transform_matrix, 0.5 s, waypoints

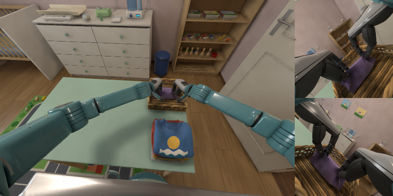R 604 -114 855, 26 22 -94, 92 26 31, 0, tips 15 36 124, 17 51 125, 4 50 124. L 604 -25 855, 26 -22 -94, -92 25 -31, 0, tips 17 -37 125, 23 -51 126, 4 -49 126. Base. Camera 137 7 1373, 61 5 -79, 9 -100 0
right matrix: -0.310 0.916 0.255 0.604 0.941 0.257 0.220 -0.114 0.135 0.308 -0.942 0.855; gripper: 0.000; thumb: 0.015 0.036 0.124; index: 0.017 0.051 0.125; middle: 0.004 0.050 0.124
left matrix: -0.307 -0.916 0.257 0.604 -0.942 0.253 -0.222 -0.025 0.138 -0.310 -0.941 0.855; gripper: 0.000; thumb: 0.017 -0.037 0.125; index: 0.023 -0.051 0.126; middle: 0.004 -0.049 0.126
base: 0.000 0.000 0.000

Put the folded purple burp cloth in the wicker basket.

right matrix: -0.306 0.924 0.229 0.600 0.941 0.258 0.218 -0.114 0.142 0.282 -0.949 0.850; thumb: 0.017 0.054 0.118; index: 0.019 0.037 0.120; middle: 0.004 0.046 0.122
left matrix: -0.308 -0.923 0.231 0.600 -0.941 0.259 -0.217 -0.025 0.141 -0.285 -0.948 0.850; thumb: 0.017 -0.060 0.116; index: 0.020 -0.038 0.120; middle: 0.004 -0.040 0.122
